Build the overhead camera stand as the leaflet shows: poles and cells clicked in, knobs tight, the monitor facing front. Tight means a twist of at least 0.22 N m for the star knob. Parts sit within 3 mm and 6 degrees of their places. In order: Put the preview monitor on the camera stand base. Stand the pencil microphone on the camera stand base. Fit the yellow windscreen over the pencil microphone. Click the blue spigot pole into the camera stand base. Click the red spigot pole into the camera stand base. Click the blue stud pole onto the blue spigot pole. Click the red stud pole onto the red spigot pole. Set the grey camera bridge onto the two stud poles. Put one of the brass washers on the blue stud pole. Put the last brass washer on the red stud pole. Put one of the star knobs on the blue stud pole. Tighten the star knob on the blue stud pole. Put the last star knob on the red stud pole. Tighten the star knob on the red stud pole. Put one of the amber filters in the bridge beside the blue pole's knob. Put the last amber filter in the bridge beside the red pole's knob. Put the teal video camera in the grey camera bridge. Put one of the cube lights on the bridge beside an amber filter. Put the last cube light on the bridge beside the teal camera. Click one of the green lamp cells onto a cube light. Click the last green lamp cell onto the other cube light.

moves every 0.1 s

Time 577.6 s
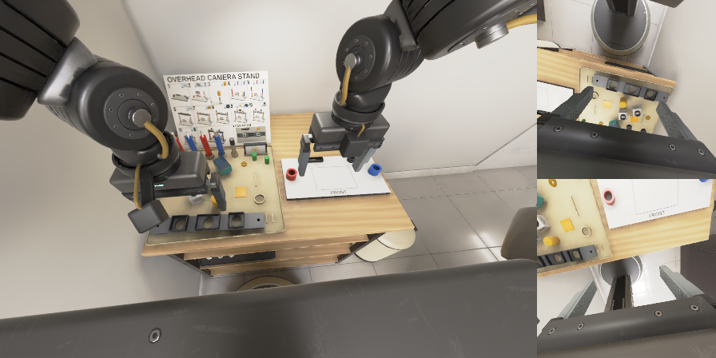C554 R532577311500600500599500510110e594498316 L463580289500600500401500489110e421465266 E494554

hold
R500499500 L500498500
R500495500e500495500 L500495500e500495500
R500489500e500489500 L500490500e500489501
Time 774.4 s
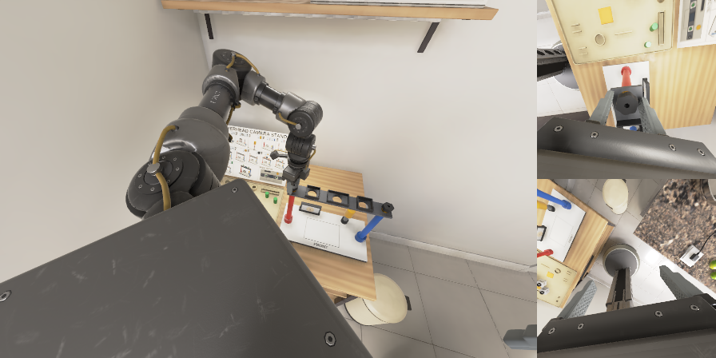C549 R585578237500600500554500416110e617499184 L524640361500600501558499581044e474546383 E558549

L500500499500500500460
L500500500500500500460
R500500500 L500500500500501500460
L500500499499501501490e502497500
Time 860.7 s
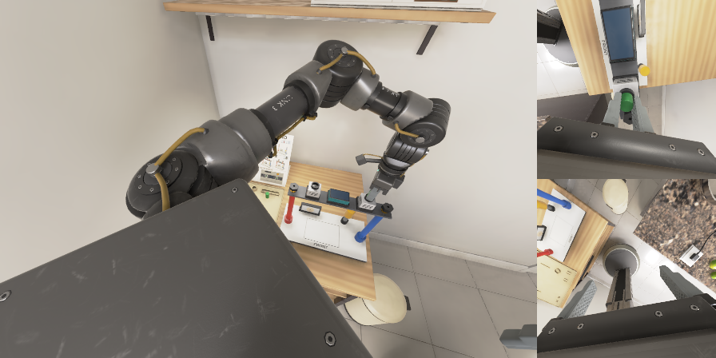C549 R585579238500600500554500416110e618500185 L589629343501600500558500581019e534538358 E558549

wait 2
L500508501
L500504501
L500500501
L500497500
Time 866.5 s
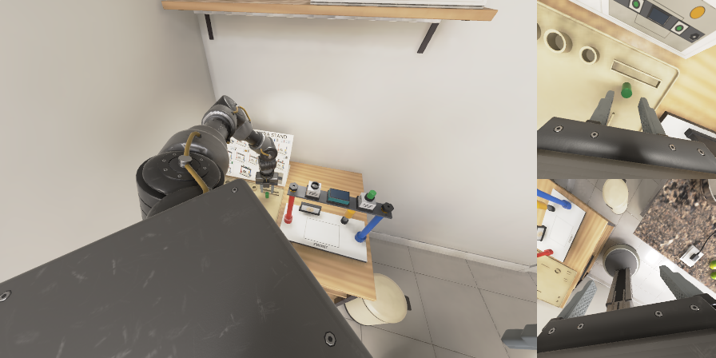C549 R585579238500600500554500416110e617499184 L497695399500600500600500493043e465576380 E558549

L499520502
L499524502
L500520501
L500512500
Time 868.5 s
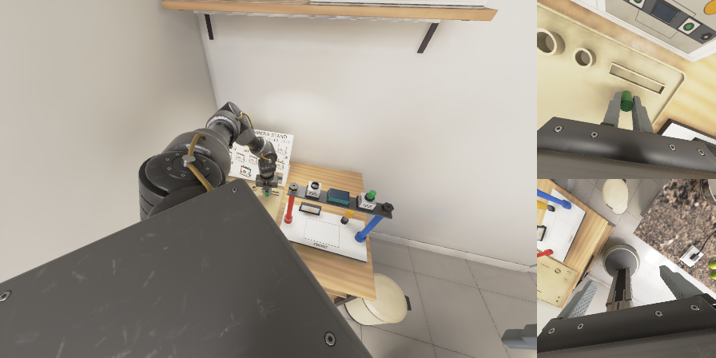C549 R585579238500600500554500416110e617499184 L497701399500600501600500493019e468580379 E558549

L500483500
L500465500
L500450500
L500444498
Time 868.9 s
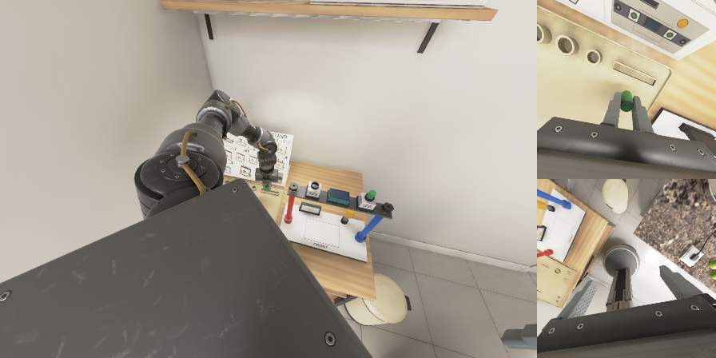C549 R585579238500600500554500416110e617499184 L497686399500600501600500493019e462572381 E558549

L502441496
L505443494
L509444490
L512445485
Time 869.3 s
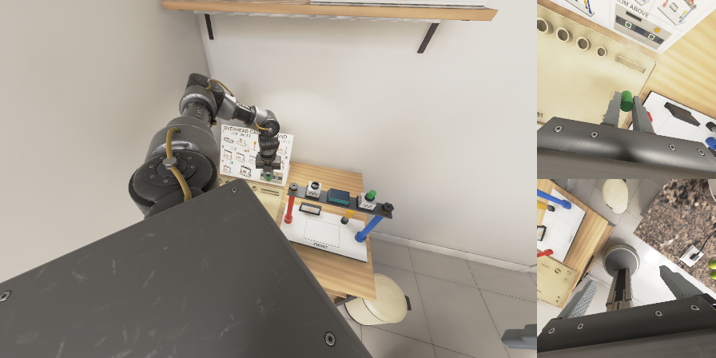C549 R585579238500600500554500416110e617499184 L500663396500600501600500493019e452560381 E558549

L516448479499501501500
L521452475e504481501
L525456471e512482503
L528460467e518483504
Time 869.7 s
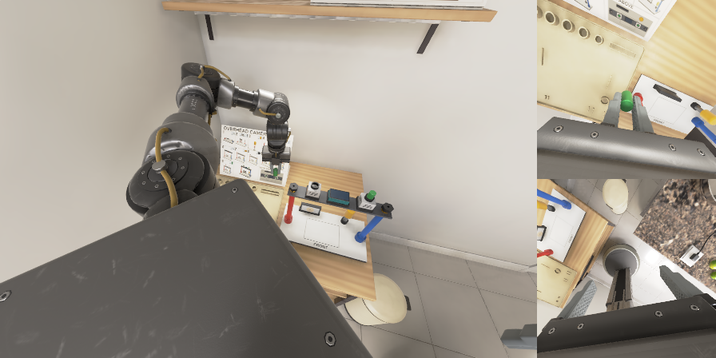C549 R585579238500600500554500416110e617499185 L508644386500600501600500492019e452553382 E558549

L530464464e524482504
L532467462499501500500e533474502
L532469461e538468500
L532468461e539466498
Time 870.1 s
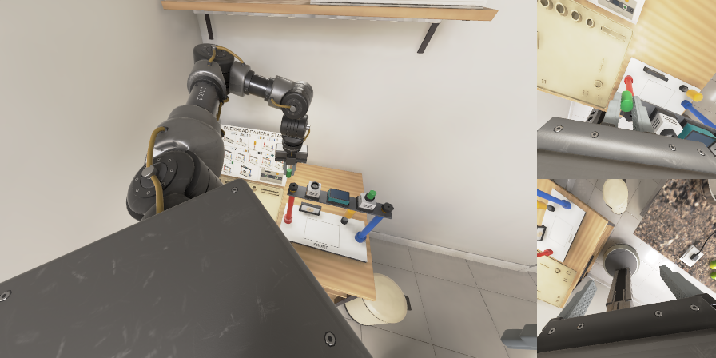C549 R585579237500600500554500416110e617499184 L521630371500600501600500491019e464543382 E558549

L533469462e542468495
L535472464499501500500e543473493
L538478472e545476490
L538486480e542479489
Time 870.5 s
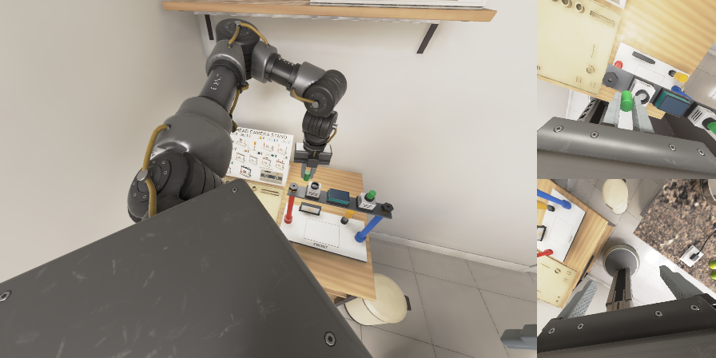C549 R585579238500600500554500416110e617499185 L536620358500600500599500490019e481532380 E558549

L529499489500500500500e533488491
L518508494
L507508498
hold
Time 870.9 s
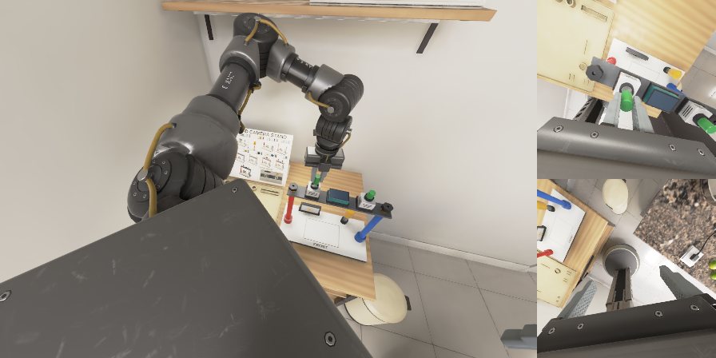C549 R585579238500600500554500416110e617499185 L542622356500600500599500490019e491529377 E558549

hold
L500500500
hold
L501503500
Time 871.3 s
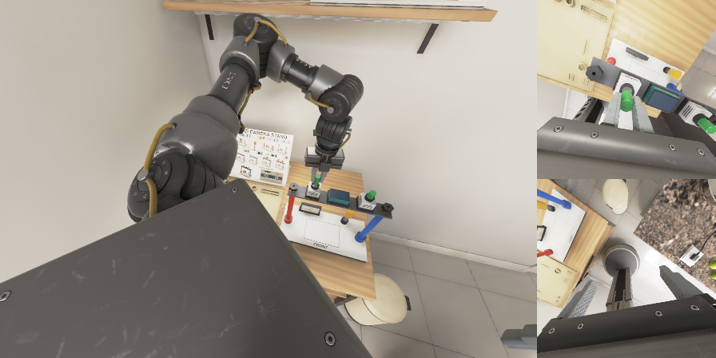C549 R585579238500600500554500416110e617499185 L543622356500600500599500490019e491529378 E558549

L501509501
L500513502
L500514501
L500512500
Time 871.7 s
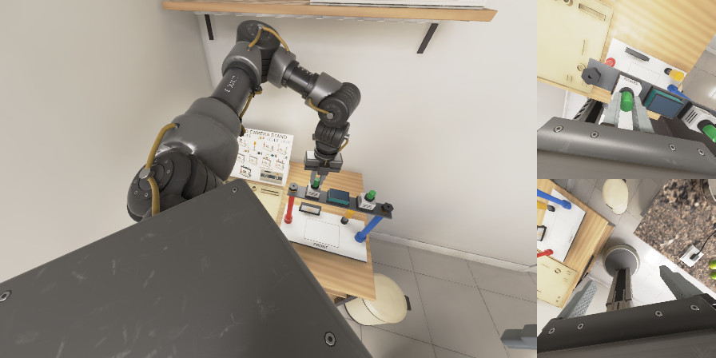C549 R585579238500600500554500416110e617499184 L543627356500600500599500490019e492532378 E558549

L500510499
L500509500
L500512500
L500513500
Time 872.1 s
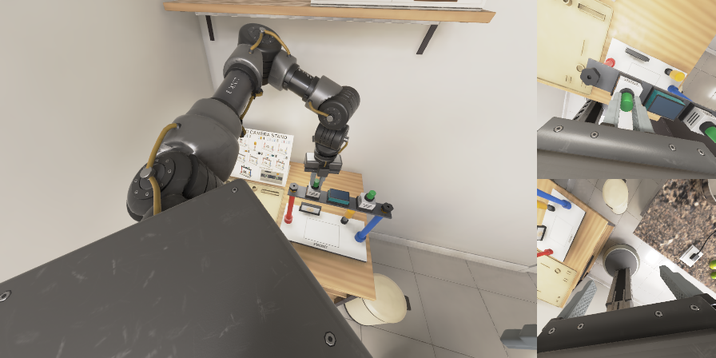C549 R585579238500600500554500416110e618499186 L543628357500600501600500490019e493534379 E558549

L500513501
hold
hold
hold
L500509501
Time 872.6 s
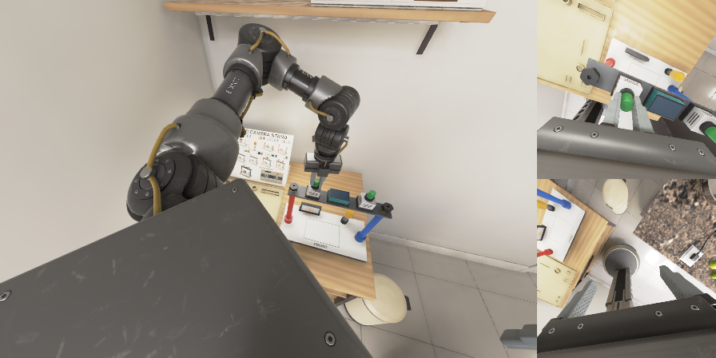C549 R585579238500600500554500416110e618499186 L543628357500600501600500490019e493534379 E558549

L500504501
L500500501
L500497500
L500496500
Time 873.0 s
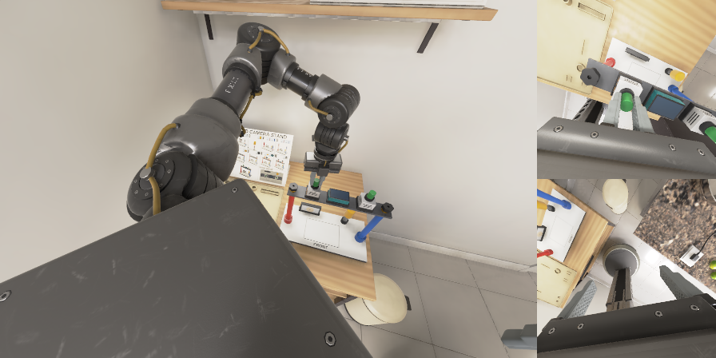C549 R585579237500600500554500416110e617499184 L543628356500600500599500490019e492533378 E558549

hold
hold
R500500500
hold
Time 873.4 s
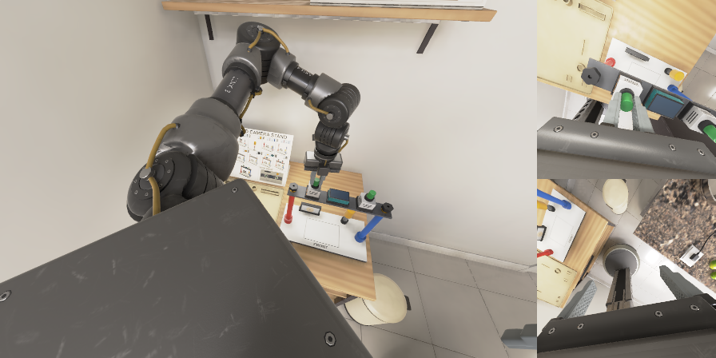C549 R585579238500600500554500416110e617499185 L543627356500600500599500490019e492533378 E558549

hold
L499502500
L499504500500500500516
hold
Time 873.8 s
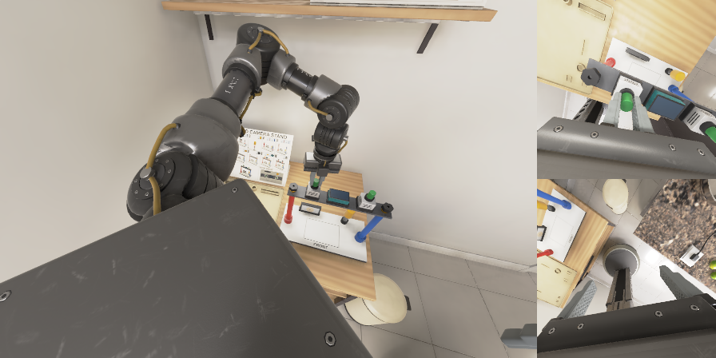C549 R585579238500600500554500416110e617499185 L542628356500600500599500490026e492534378 E558549

hold
R500500499 L501500499
L501498499
L501486500e498488498
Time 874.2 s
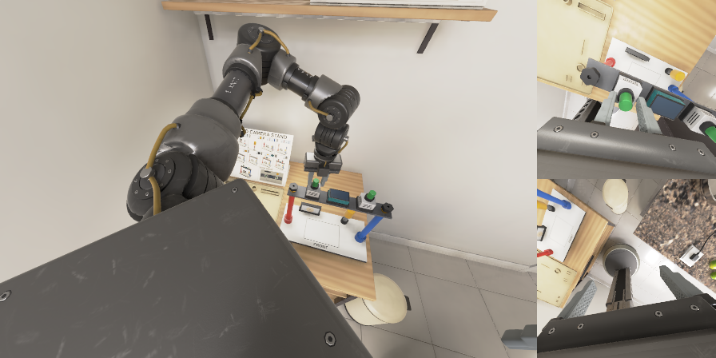C549 R585579237500600500554500416110e617499184 L543628356500600500599500490035e492534378 E558549

L500472499
L498466495
L496470487500500500540
L493481474500500500540
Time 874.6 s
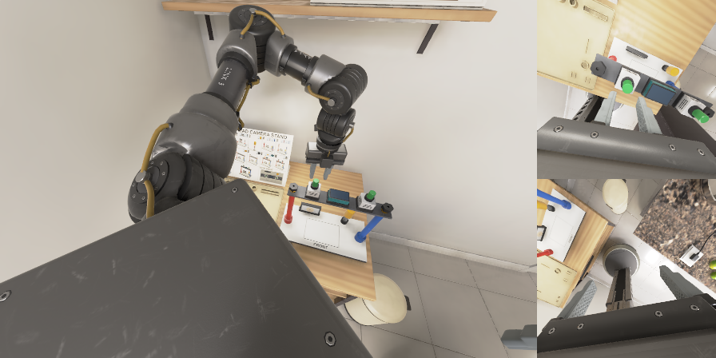C549 R585579237500600500554500416110e617499184 L542615353501600500599499490035e490526377 E558549

L490491461500500501540
L489498457500500501540
L490500460499500500536e516492492
L492501468e514493493
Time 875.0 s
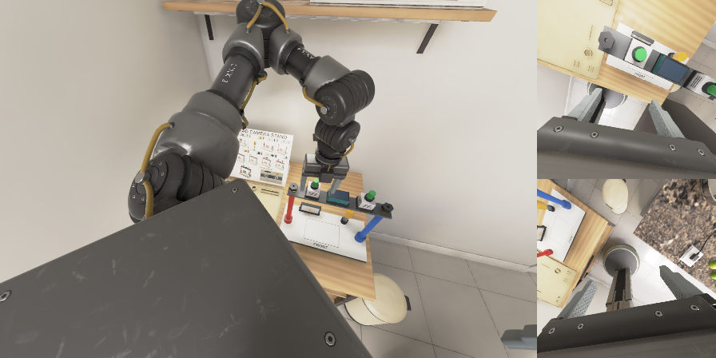C549 R585579237500600500554500416110e617499185 L538614336500600500599500490089e495523374 E558549

L493500477e512495493
L496500488e506498497
Le503501499
R500500501 L500500500
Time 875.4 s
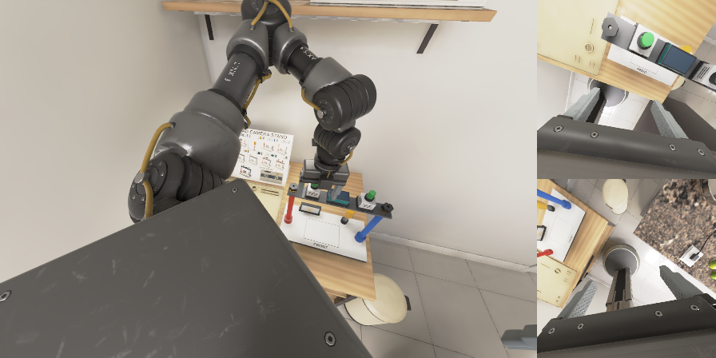C549 R585579237500600500554500416110e617499184 L536614332500600500600500490090e498521373 E558549

hold
hold
L500500499
hold
hold
